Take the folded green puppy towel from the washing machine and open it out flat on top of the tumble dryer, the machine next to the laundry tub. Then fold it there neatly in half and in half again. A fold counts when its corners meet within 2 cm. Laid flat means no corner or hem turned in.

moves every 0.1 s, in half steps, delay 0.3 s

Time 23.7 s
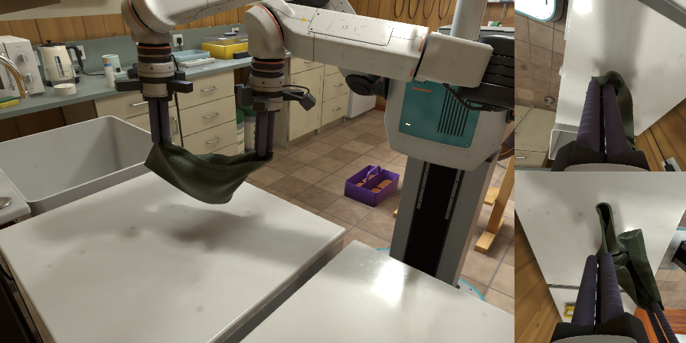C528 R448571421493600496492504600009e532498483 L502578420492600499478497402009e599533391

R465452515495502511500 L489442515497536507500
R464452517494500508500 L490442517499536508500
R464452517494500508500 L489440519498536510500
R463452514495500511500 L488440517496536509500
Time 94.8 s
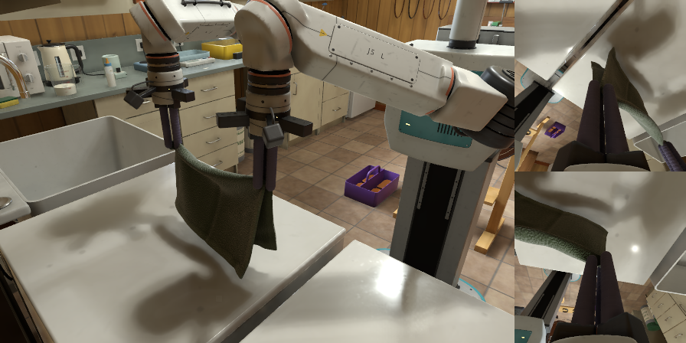C528 R455578426500600500404500472009e503522513 L504578379496600499404496472009e600546385

R550548549e491528559 L552548550e530540467
R552558554e494530561 L553558552e528546471
R552562554e496532557 L551564552e527548475
R549564551e497534551 L549566551e524548480
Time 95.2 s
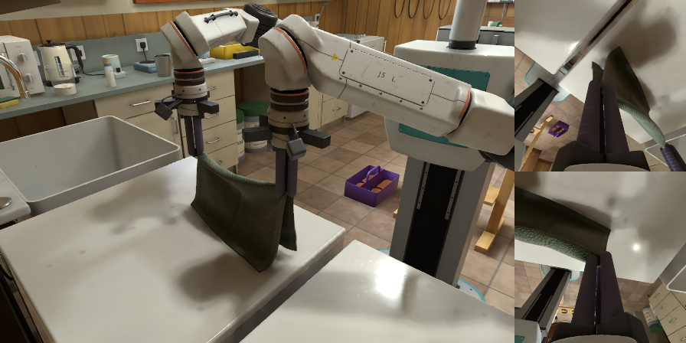C528 R466588436500600499404499472009e501525529 L515588389499600499404499472009e608553375

R546564545 L547566546e523546484
R541564540 L543564541e518550490
R537560534 L536560536e513546495
R531556529 L531556529e512540497
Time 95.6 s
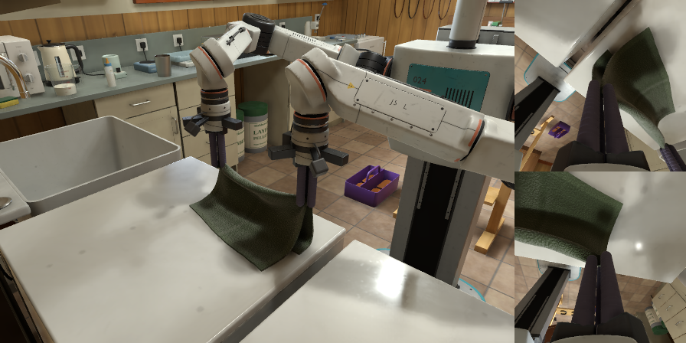C528 R477602448500600499404500472009e500532544 L525602401499600499404499472009e615564368

R522544523 L523544521e509534500
R519530517 L517532516e503530503
R511514509 L511516509e501518503
hold
